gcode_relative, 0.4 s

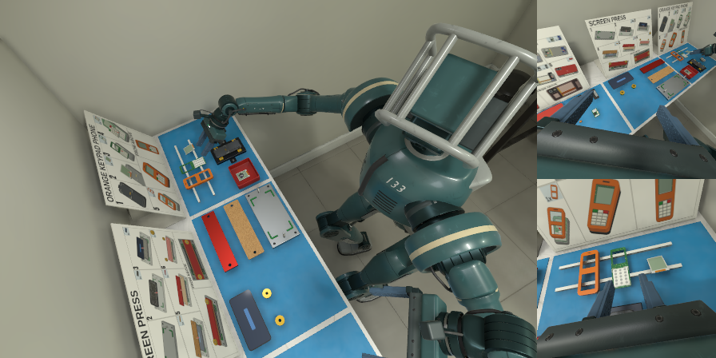R 610 -416 60, 68 18 -71, 25 -97 -1, 43. L 280 321 332, 71 -34 -62, -49 -87 -8, 110. Base. Camera 430 344 988, -4 -51 -86, -97 22 -9

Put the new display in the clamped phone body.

T1 G91 G1 X47.3 Y-48.1 Z-7.8 A-0.7 B2.9 C0.2 S43.0
